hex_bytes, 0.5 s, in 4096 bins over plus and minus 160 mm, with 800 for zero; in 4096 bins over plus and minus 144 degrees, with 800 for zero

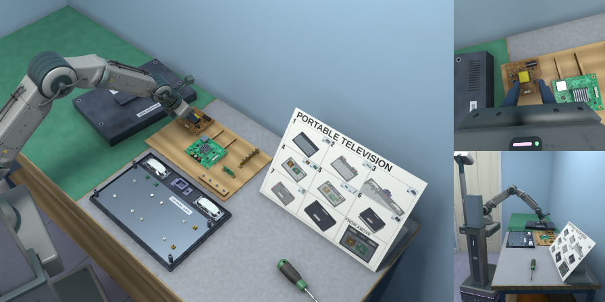R -133 1208 1231, 38 86 35, 64 3 -77, 40. Base. Camera 1286, -1 75 66, 100 1 0

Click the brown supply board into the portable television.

8517608968117C17B0A3E800800800
